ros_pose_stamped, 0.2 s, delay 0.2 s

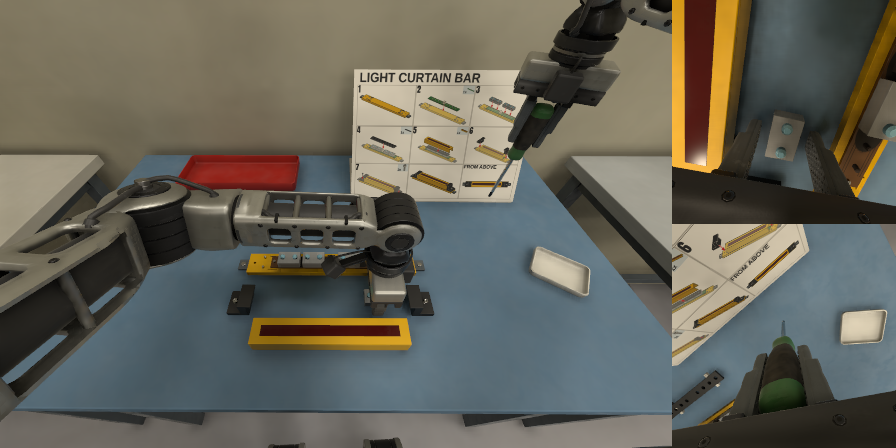R 526 -361 227, 0 0 -100, -48 -88 0, 29. L 334 -89 15, 0 0 -100, 100 -5 0, 46. Base. Head -2 49. Camera 118 -3 471, 66 -3 -75, -4 -100 0
right_pose: {position: {x: 0.5260, y: -0.3612, z: 0.2271}, orientation: {x: -0.968, y: 0.250, z: 0.002, w: 0.001}}
right_gripper: {position: 0.0288}
left_pose: {position: {x: 0.3345, y: -0.0889, z: 0.0155}, orientation: {x: 0.723, y: 0.691, z: 0.000, w: 0.001}}
left_gripper: {position: 0.0462}
base: {forward: 0.0000, left: 0.0000, turn_left: 0.000}
head: {pan: -0.042, tilt: 0.850}

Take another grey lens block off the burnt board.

right_pose: {position: {x: 0.5260, y: -0.3612, z: 0.2274}, orientation: {x: -0.968, y: 0.250, z: 0.002, w: 0.001}}
right_gripper: {position: 0.0192}
left_pose: {position: {x: 0.3339, y: -0.0891, z: 0.0305}, orientation: {x: 0.723, y: 0.691, z: 0.000, w: 0.001}}
base: {forward: -0.0001, left: 0.0000, turn_left: 0.000}
